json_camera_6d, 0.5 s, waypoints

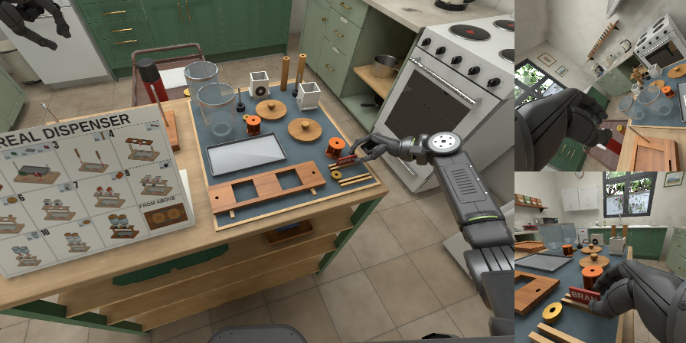R 286 -45 684, -71 51 49, -29 -84 46, 16, tips 13 25 104, 20 54 105, 5 54 105, -8 34 56, -18 33 50. L -348 -233 405, 10 28 95, -47 86 -21, 16, tips 13 -25 105, 20 -53 105, 5 -54 106, -8 -34 55, -18 -33 50. Base. Head -2 52. Camera 561, 0 -61 -79
{"right": {"position": [0.286, -0.045, 0.684], "rotation": [-0.646, -0.181, -0.741, -0.286, -0.843, 0.455], "gripper": 0.016, "thumb": [0.013, 0.025, 0.104], "index": [0.020, 0.054, 0.105], "middle": [0.005, 0.054, 0.105], "ring": [-0.008, 0.034, 0.056], "little": [-0.018, 0.033, 0.050]}, "left": {"position": [-0.348, -0.233, 0.405], "rotation": [0.879, 0.427, -0.215, -0.468, 0.860, -0.206], "gripper": 0.016, "thumb": [0.013, -0.025, 0.105], "index": [0.020, -0.053, 0.105], "middle": [0.005, -0.054, 0.106], "ring": [-0.008, -0.034, 0.055], "little": [-0.018, -0.033, 0.050]}, "base": [0.000, 0.000, 0.000], "head": [-0.035, 0.911]}

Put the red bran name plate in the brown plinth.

{"right": {"position": [0.284, -0.043, 0.685], "rotation": [-0.646, -0.182, -0.742, -0.284, -0.844, 0.455], "gripper": 0.012, "thumb": [0.013, 0.028, 0.104], "index": [0.020, 0.051, 0.105], "middle": [0.005, 0.052, 0.105], "ring": [-0.008, 0.034, 0.055], "little": [-0.018, 0.033, 0.050]}, "left": {"position": [-0.348, -0.233, 0.406], "rotation": [0.879, 0.427, -0.215, -0.468, 0.860, -0.206], "gripper": 0.017, "thumb": [0.013, -0.024, 0.105], "index": [0.020, -0.053, 0.105], "middle": [0.005, -0.053, 0.106], "ring": [-0.008, -0.034, 0.055], "little": [-0.017, -0.032, 0.049]}, "base": [0.000, 0.000, 0.000], "head": [-0.035, 0.911]}
